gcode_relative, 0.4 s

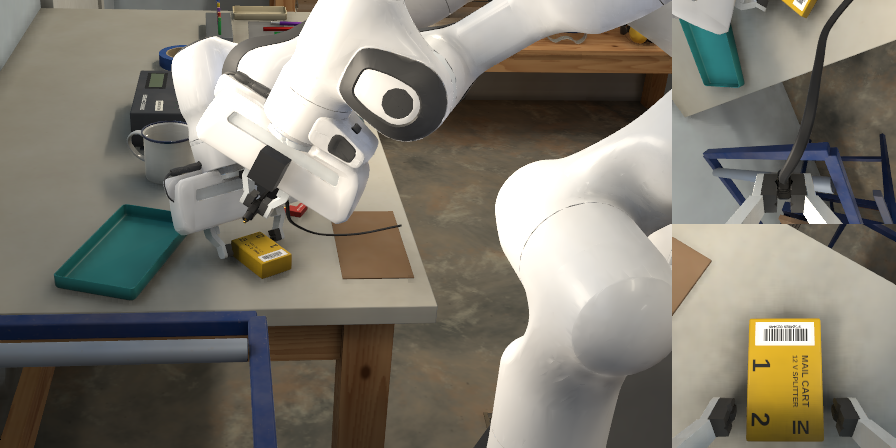R 575 133 22, -47 18 -87, 37 93 -1, 72. L 455 285 182, 37 18 -91, -90 -19 -40, 9. Camera -117 1102 684, 44 -77 -47, -86 -52 4

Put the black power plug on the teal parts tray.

T1 G91 G1 X18.3 Y-36.0 Z60.3
T2 G91 G1 X65.8 Y-8.9 Z-3.1 A-0.6 B1.4 C1.2 S0.3
